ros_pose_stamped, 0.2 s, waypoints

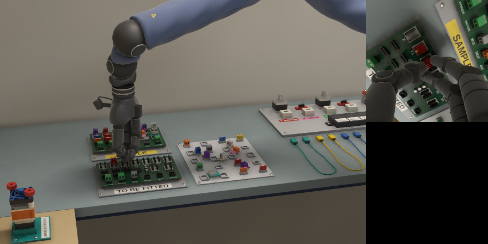R 929 31 44, 4 -5 -100, 20 -98 5, 0, tips 0 -11 175, 15 15 178, -15 -3 173. Base. Camera 6 1235 774, 48 -78 -39, -85 -52 -1
pose: {position: {x: 0.9291, y: 0.0313, z: 0.0441}, orientation: {x: 0.995, y: 0.099, z: 0.017, w: 0.025}}
gripper: {position: 0.0000}
thumb: {thumb_x: 0.0000, thumb_y: -0.0111, thumb_z: 0.1749}
index: {index_x: 0.0152, index_y: 0.0149, index_z: 0.1782}
middle: {middle_x: -0.0152, middle_y: -0.0026, middle_z: 0.1729}
base: {forward: 0.0000, left: 0.0000, turn_left: 0.000}

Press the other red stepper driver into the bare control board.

pose: {position: {x: 0.9287, y: 0.0304, z: 0.0334}, orientation: {x: 0.995, y: 0.099, z: 0.008, w: 0.016}}
thumb: {thumb_x: 0.0000, thumb_y: 0.0165, thumb_z: 0.1586}
index: {index_x: 0.0152, index_y: -0.0152, index_z: 0.1643}
middle: {middle_x: -0.0152, middle_y: -0.0147, middle_z: 0.1661}
